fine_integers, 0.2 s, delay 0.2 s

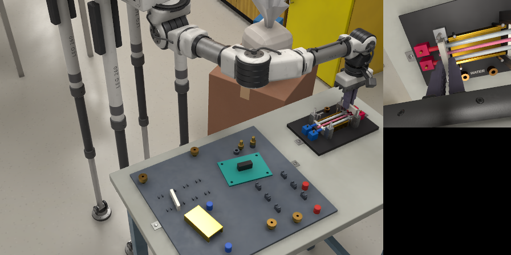R 734 314 66, 5 -2 -100, -26 -97 0, 7. Base. Camera 1258 -885 1038, -54 52 -66, 70 72 0
73418,31434,6582,31047,-4078,834,669,0,0,0

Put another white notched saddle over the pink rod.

73577,31335,6138,31150,-4060,70,0,-1,4,2
